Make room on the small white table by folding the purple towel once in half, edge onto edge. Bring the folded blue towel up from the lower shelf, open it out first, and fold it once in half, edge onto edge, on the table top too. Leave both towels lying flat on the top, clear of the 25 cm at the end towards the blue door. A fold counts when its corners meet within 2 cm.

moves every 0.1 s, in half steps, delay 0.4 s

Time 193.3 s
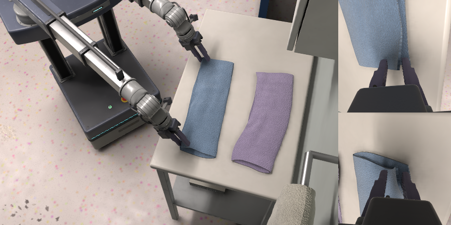C560 R484819399541590487414543528024e441763426 L507819493542590487414544527024e464763520

R458484514496500488500 L477496508
R471490508497500492500 L488498502500500498500
R486494504
L498498500
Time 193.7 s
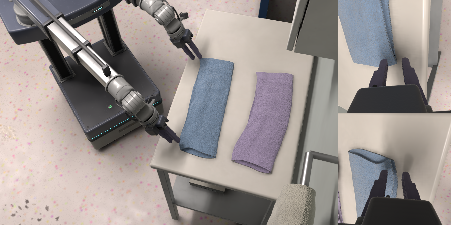C560 R472817403549586485418551527024e424763432 L497818496546588485416548527024e452763525

hold
hold
hold
hold
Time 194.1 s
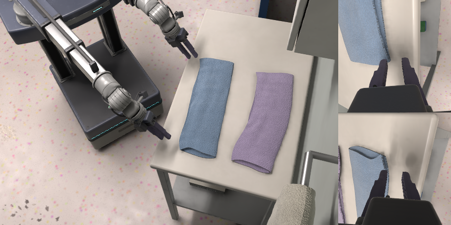C560 R467815405552583483421555526024e419763435 L495817497546587485417549527024e451763526

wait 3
R500494500 L500496500
R500482500e500484500 L500482500e500484500
R500464500e500468500 L500466500e500468500
R500446500e496454503 L498448500e496454503
R500436502e492450503 L498436500e492450503
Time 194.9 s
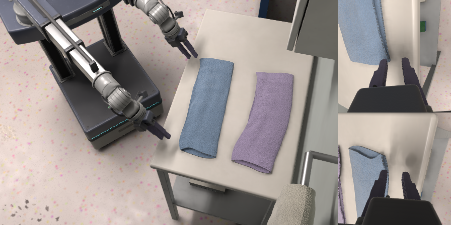C560 R467815405552583483421555526024e419762435 L495817497546587485417549527024e450762526

R498434500e492450503 L498434500e491450505
R498438500e496450503 L500438500e496450503
R500442500e500450500 L500442500e500450500
R500450500e506450499 L500450502e506450499
